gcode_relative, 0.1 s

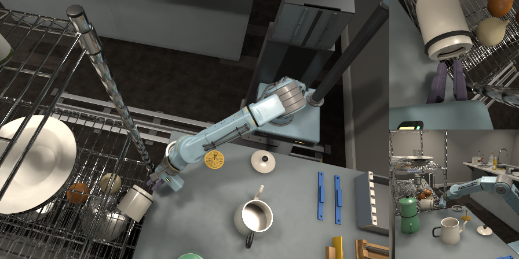R 615 -457 67, 57 -58 -59, -42 -82 39, 13. Camera 799 -265 918, -44 -10 -89, -23 97 0

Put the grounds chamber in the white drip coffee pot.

G91 G1 X5.6 Y-5.3 Z-5.1 A-0.6 B0.0 C-0.1 S13.0
